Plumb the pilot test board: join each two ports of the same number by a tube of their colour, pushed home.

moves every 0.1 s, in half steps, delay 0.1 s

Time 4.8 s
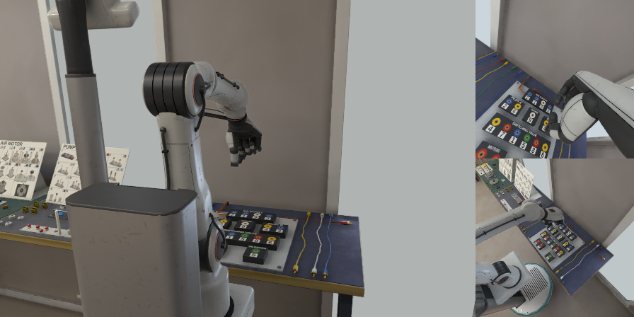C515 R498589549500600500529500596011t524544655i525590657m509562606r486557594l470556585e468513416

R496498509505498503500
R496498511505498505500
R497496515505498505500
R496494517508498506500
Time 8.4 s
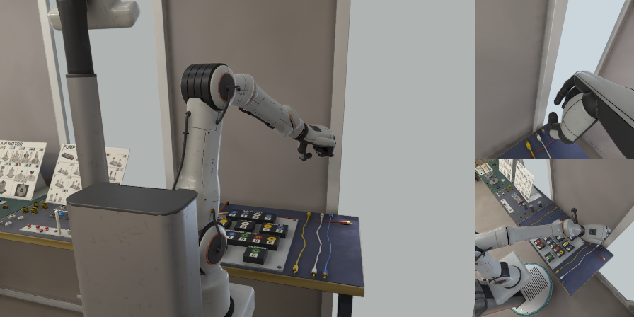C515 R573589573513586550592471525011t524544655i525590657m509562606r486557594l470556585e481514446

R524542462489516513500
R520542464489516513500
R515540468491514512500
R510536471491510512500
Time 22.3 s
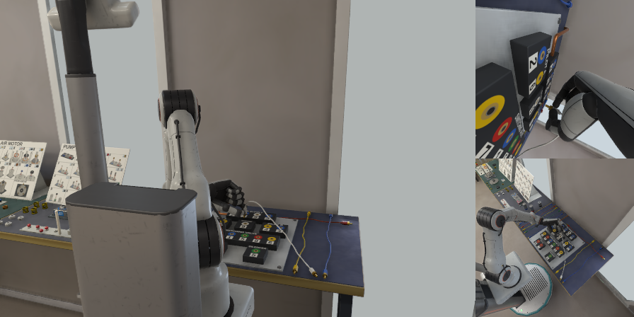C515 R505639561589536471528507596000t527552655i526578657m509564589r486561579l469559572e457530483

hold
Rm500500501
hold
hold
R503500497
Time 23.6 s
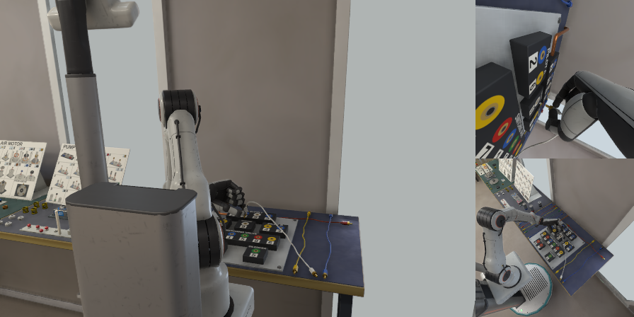C515 R505639561588537471529507596000t527552655i526579656m509564589r485562579l469559572e458530483

R504528501489498498500t500509495i502492496
R501518498
R499510496t500510495i502491496
R499508496t500508496i501493496
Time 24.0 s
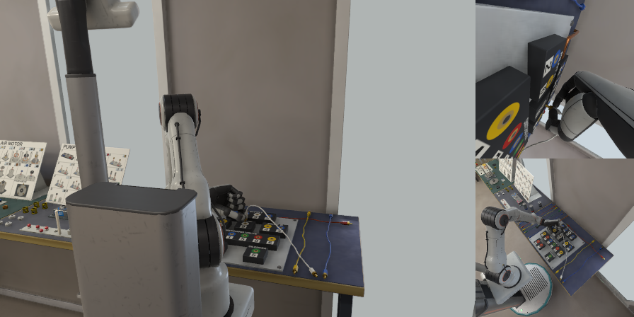C515 R506644561589534469528513595000t527552655i527579657m509564589r485562579l469559572e457533487

R500504498t499508496
R501504498
Ri501492496
Rt501510495i501490495
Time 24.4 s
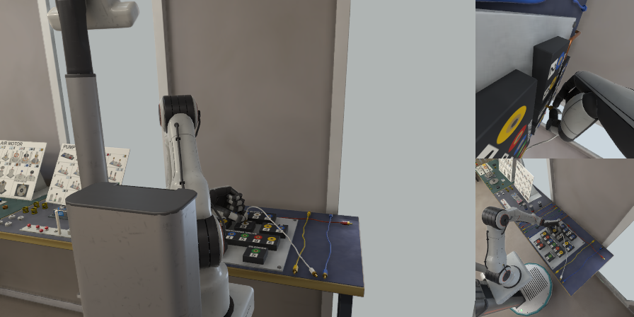C515 R505646561589534470528512595000t525552655i526579657m509564589r485562579l469559572e457534487

Rt502512494i502489494
Rt502513493i502487493
Rt502516492i503485491
R501496498i503484491
R503490497
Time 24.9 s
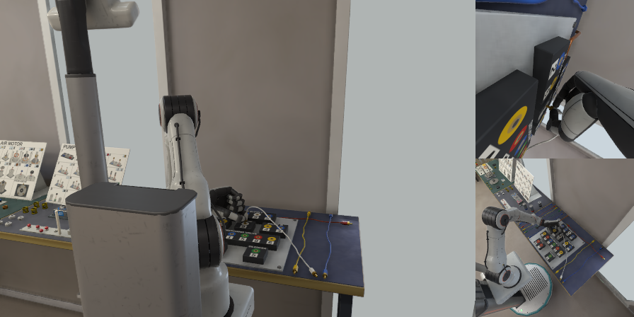C515 R505646561589534470528512595000t525552655i526579657m509564589r485562579l469559572e457534487

R506490499t502515492i503486492
R508494500t501510495i502490495m500500499
R506500499t501508496i501493496
R501504498
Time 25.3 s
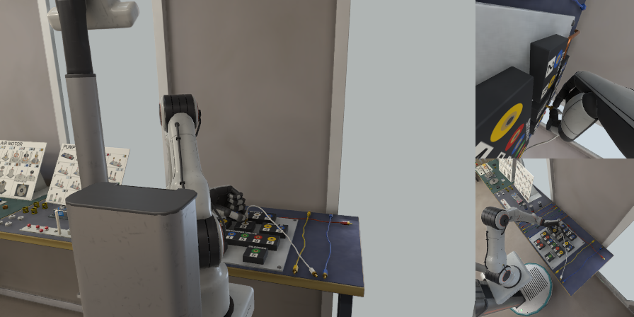C515 R506645561589534470528513595000t525552655i526578657m509564589r485562579l469559572e457533487

R500504498
R500504498m500500501
hold
hold
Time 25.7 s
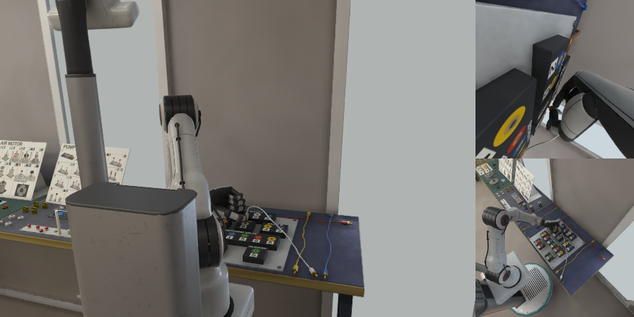C515 R506646561589534470528513595000t525552655i526579657m509564588r485562579l469559572e457534488

hold
R503494497
R503490497
R497490497
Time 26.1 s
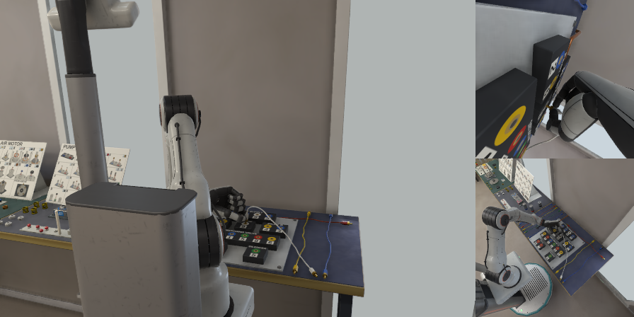C515 R506645561589534470528513595000t525552655i526579657m509564589r485562579l469559572e457534487

R491494496
R493500496
R497504497
R500506498
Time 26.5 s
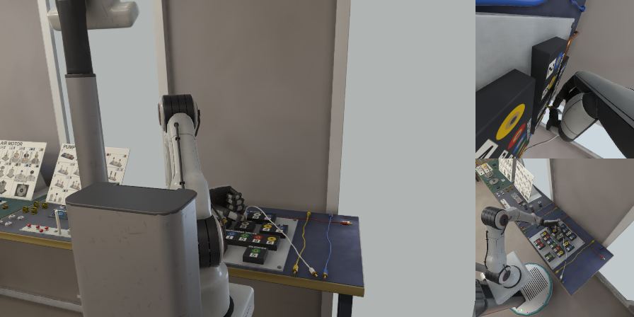C515 R505645561589534470528512595000t525552655i526579657m509564589r485562579l469559572e457533487

R500504498
hold
Rt501509495i502491495
Rt501511495i502489495
Rt501513494i502488494
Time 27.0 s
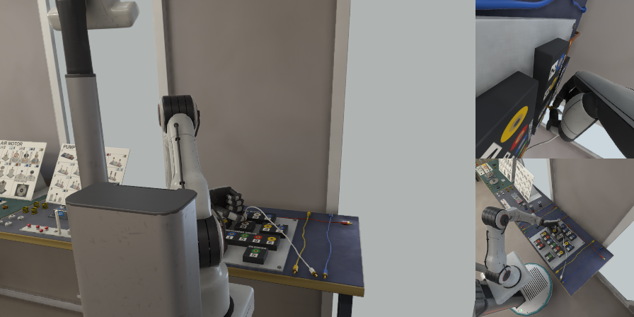C515 R505646561589534470528512595000t525552655i526579657m509564589r485562579l469559572e456534487

Rt502515493i503486492
R501496498t502517491i503484490
R503492497
R508492498t502515493i503486492
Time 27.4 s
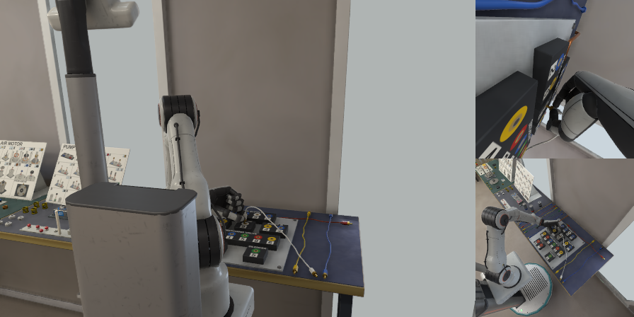C515 R505645561589534470528512595000t525552655i526579657m509564589r485562579l469559572e456534487

R510494500t501510495i502490495m500500499
R508500500t501507496i502493496
R504504499
R501506498
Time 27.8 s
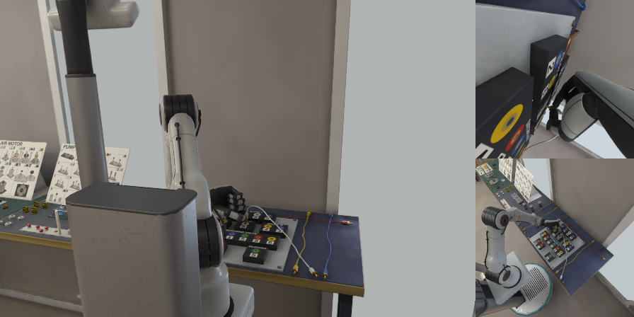C515 R506645561589534469528513595000t525552655i527579657m509564588r485562579l469559572e457533487

R501504498m500500501
hold
hold
hold
R501502498
